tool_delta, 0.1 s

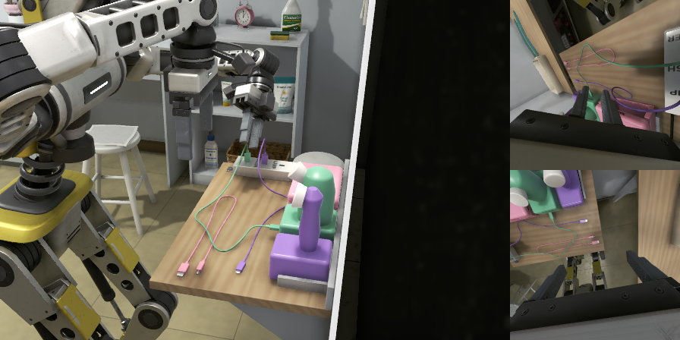R -88 332 769, 0 100 0, -18 0 -98, 110. L -2 482 1100, -16 71 -69, 64 60 47, 24. Base. Camera 1438, 1 45 89, 100 -2 0

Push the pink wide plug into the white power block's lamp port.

R500500500 L489468537499501459500 B500500500
